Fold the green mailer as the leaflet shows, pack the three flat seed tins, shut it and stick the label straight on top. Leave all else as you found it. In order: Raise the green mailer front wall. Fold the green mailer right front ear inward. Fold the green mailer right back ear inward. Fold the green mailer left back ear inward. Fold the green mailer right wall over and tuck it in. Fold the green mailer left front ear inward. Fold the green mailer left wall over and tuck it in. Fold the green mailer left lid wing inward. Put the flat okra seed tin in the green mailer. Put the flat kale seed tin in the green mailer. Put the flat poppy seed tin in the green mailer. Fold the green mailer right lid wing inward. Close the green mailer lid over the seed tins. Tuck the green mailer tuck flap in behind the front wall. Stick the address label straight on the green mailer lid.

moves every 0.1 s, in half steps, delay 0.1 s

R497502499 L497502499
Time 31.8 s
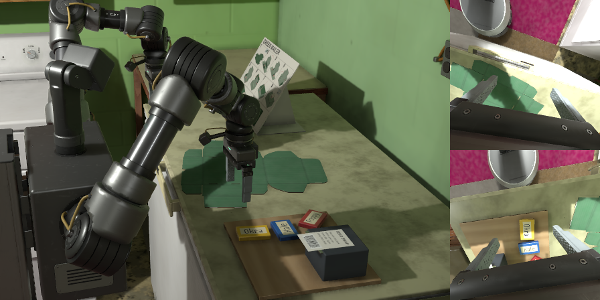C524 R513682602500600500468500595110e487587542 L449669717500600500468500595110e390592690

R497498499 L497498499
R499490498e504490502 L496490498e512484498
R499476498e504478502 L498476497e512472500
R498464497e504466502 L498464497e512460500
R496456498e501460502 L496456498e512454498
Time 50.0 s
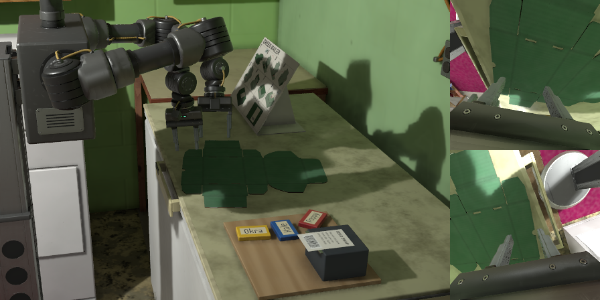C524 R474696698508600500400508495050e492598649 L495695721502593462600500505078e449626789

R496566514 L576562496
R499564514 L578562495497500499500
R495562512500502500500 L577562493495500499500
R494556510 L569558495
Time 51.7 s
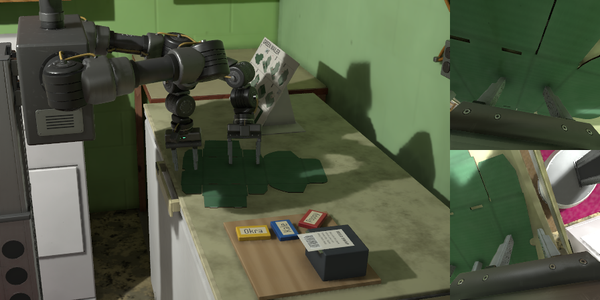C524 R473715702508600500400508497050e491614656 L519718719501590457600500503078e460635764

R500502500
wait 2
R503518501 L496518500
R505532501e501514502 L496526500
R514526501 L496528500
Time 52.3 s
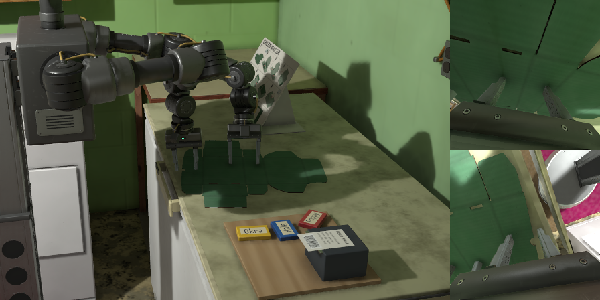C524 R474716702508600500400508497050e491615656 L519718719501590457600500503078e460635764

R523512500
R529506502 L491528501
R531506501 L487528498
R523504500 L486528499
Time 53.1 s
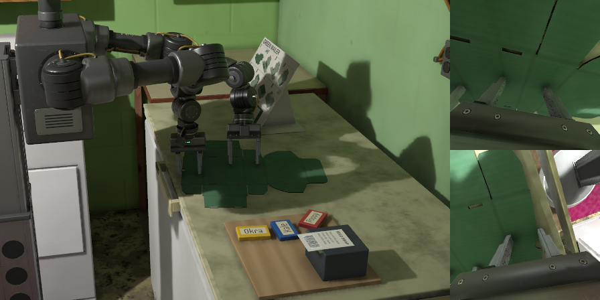C524 R476718703504600500400504496052e491617655 L519718719502590457600499503077e460635764

R524478502
R526474501
R529474502
R526478501 L490528499
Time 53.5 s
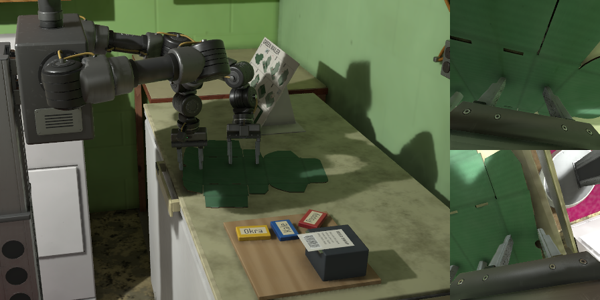C524 R477714702505600500400505496051e492613654 L519718719502590457600500503077e460635764

R519488501 L492528498
R498510501501502490500
R479528500501502486500
R478540501502502487500 L493528500
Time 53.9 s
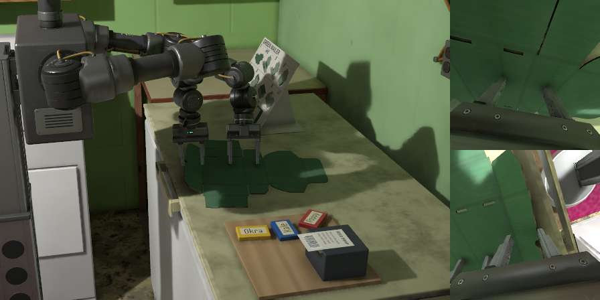C524 R478711702507600500400507496051e491611654 L519718719502590457600500503077e460635764

R484540500500500493500e490518519
R500528500500500496500e494512510
R512512500e500502500
R519502501 L490528499
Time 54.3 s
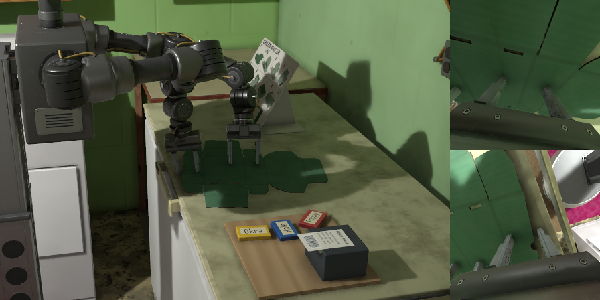C524 R475718703514599501401514497050e489615658 L519718719502590457600500503077e460635764

R522494501
R519480501 L487528498
R525466499
R535458501
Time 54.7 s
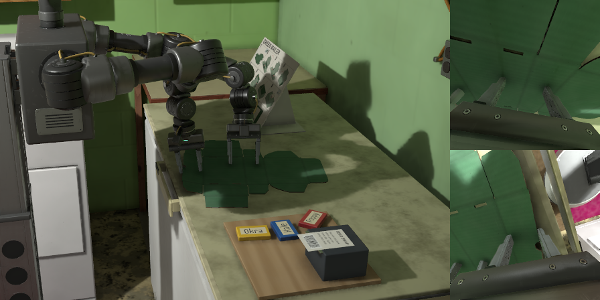C524 R477716703513599501401513497051e490614657 L519718719502590457600500503077e460635764

R544458500
R557464499
R565474502
R572486500499502498500
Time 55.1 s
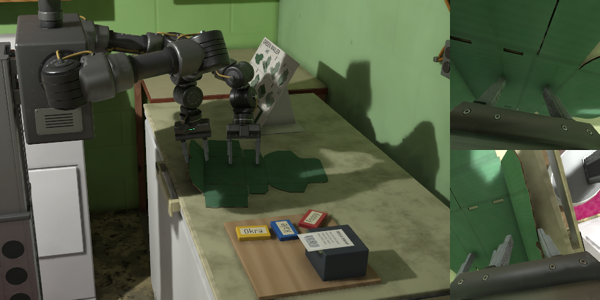C524 R483707703512599501401512497051e491607653 L519718719502590457600500503077e460635764

R567494501501500502500e505490485
R565502502501500502500
R560508500501500502500 L490528499
R551514501499502503500
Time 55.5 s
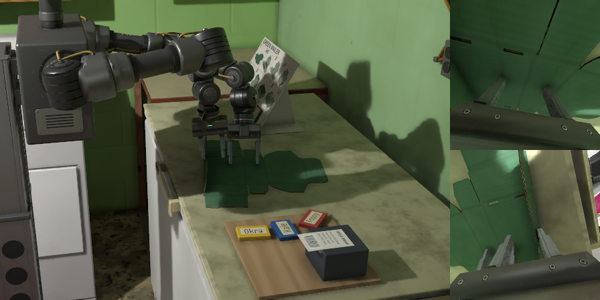C524 R496705703511599501401511497051e493605650 L519718719502590457600500503077e460635764

R542520501499502503500
R531522501499500503500 L492528498
R523520500 L493528500
R521520500
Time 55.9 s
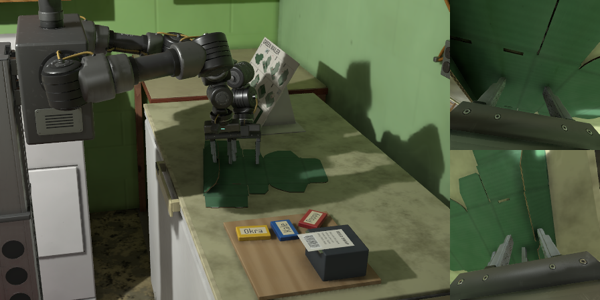C524 R504708703508600500400508497051e493609650 L519718719502590457600500503077e460635764

R522522499
R521520500
R518518499
hold
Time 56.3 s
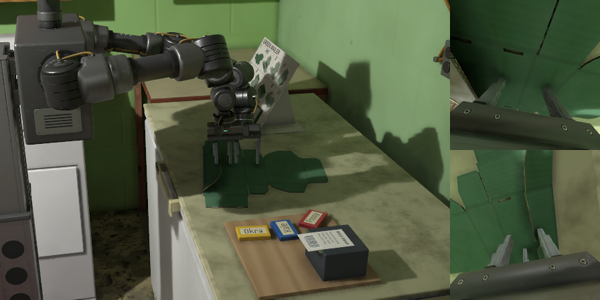C524 R505709704506600500400506496051e493610650 L519718719502590457600500503077e460635763

hold
hold
hold
hold
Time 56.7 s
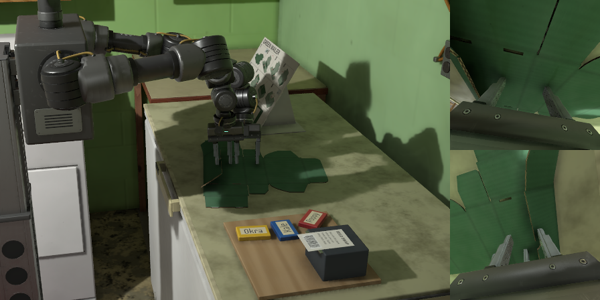C524 R506710704506600500400506496051e493611650 L519718719502590457600500503077e460635763

R516518500
R521524500
R521528500
R522530499
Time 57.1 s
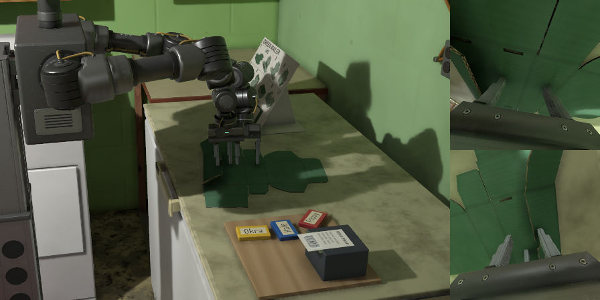C524 R506711704506600500400506496051e493612651 L519718719502590457600500503077e460635763

R521532500
R521530500
hold
R515520498
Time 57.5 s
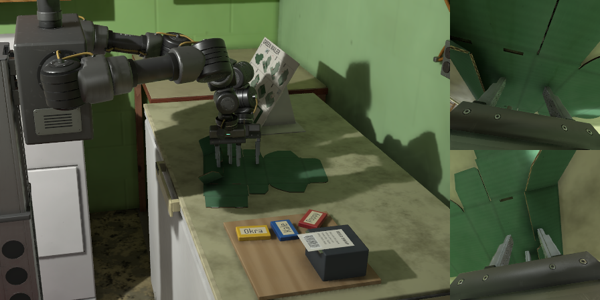C524 R507712704505600500400505496051e493613651 L519718719502590457600500503077e460635763

R506500499
R492476498
R467458498e498458497
R443452498e497452495
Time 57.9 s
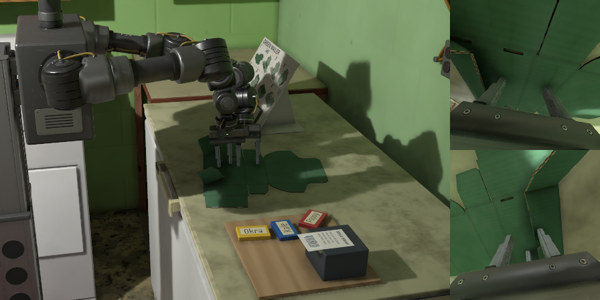C524 R507711704507600500400507497050e493612650 L519718719502590457600500503077e460635764

R425464497500500500500e496464498
R425482497
R450494501
hold
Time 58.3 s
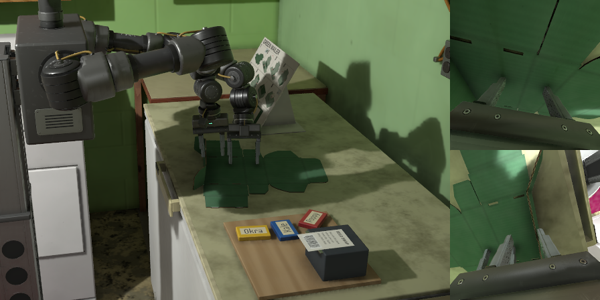C524 R493703703508600501400508497050e493604649 L519718719501590457600500503077e460635764

R500504500
R502504499
hold
hold
hold
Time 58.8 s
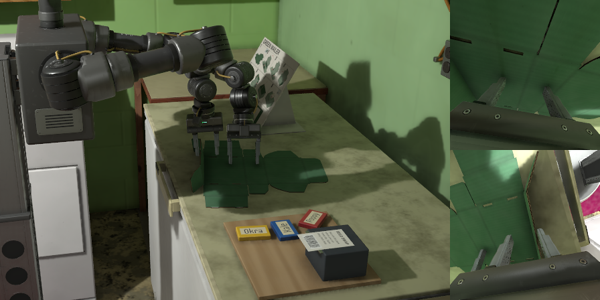C524 R490702703508600500400508497050e493604650 L519718719501590457600500503077e460635764

hold
hold
R504506502
hold
R503506501
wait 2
R526512501
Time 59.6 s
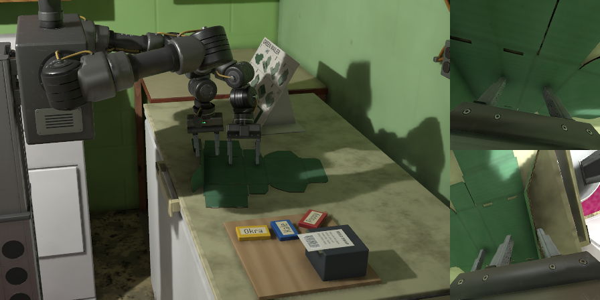C524 R490702703508600500400508497050e493604650 L519718719501590457600500503077e460635764

R551520501500498500500
R564524500
R563524501
R554528501
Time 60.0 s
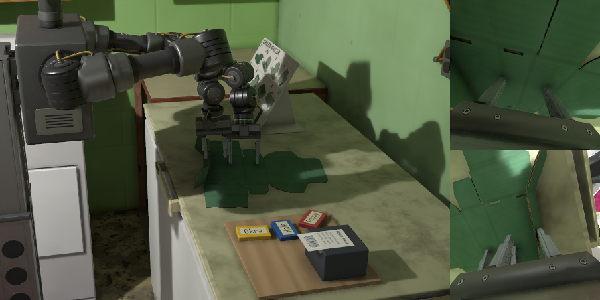C524 R498705703507600501400507496050e493607649 L519718719502590457600500503077e460635764

R545530502
R533528502
R522526501
R519524501
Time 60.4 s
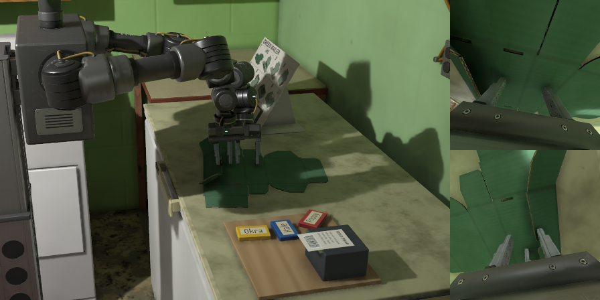C524 R507710703507600500400507496051e493611650 L519718719502590457600500503077e460635764

R519526501
R519528501
R519530501
hold
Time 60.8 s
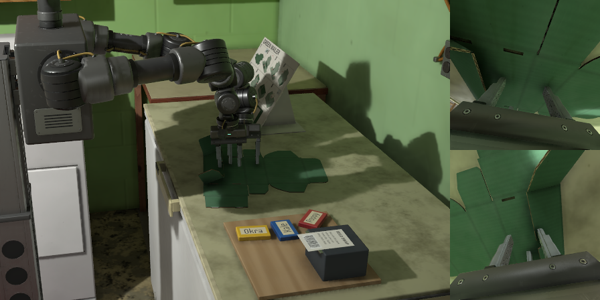C524 R508712703506600500400506496051e493613651 L519718719502590457600500503077e460635763

hold
hold
hold
hold
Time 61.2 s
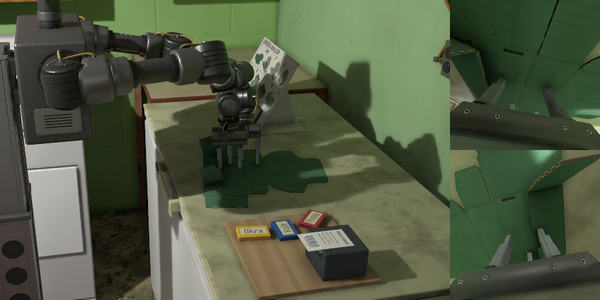C524 R508713703505600500400505496051e493614651 L519718719502590457600500503077e460635763

hold
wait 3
R512514500
R503498501e498482504
R491478501e499472498
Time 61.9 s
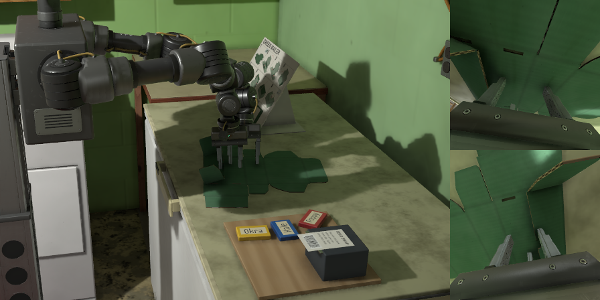C524 R508713703505600500400505496051e493614651 L519718719502590457600500503077e460635763

R465464499e500466493
R440460500e499460491
R423466498
R425476497
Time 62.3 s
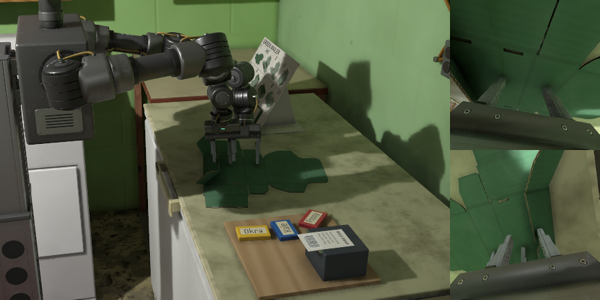C524 R501706703507600501400508496050e493607649 L519718719501590457600500503077e460635764

R453488499
R484498500
hold
hold
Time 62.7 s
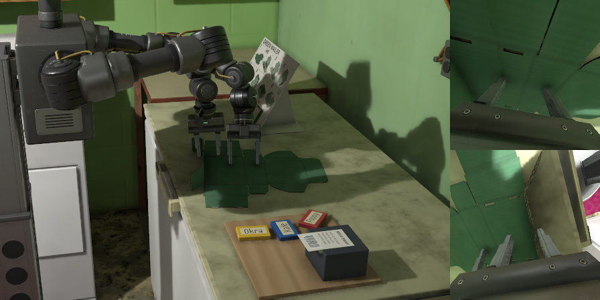C524 R491702703508600501400508496050e493604650 L519718719502590457600500503077e460635764

hold
hold
R490478499500472496460
R477456492499442491460
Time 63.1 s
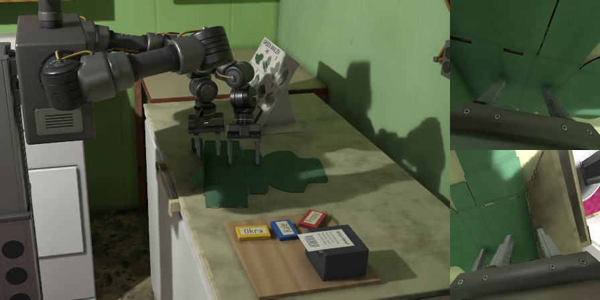C524 R491703703508600501400508496050e493604650 L519718719501590457600500503077e460635764

R461464481499430491460
R452488468499430491460e499464482
R452510461499430491500e502478483
R457524458499428491500
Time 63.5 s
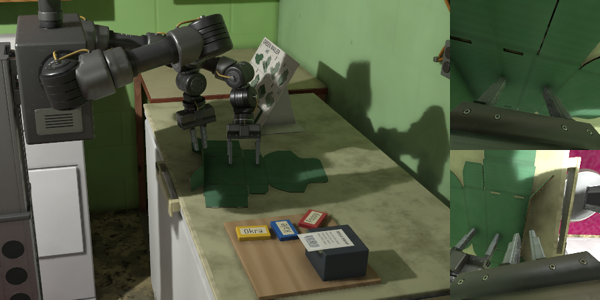C524 R483696699513599505413514453011e492595647 L519718719501590457600500503077e460635764

R472540459499430491500
R488552459498430489500
R499560459498430489500
R504564459499428491500
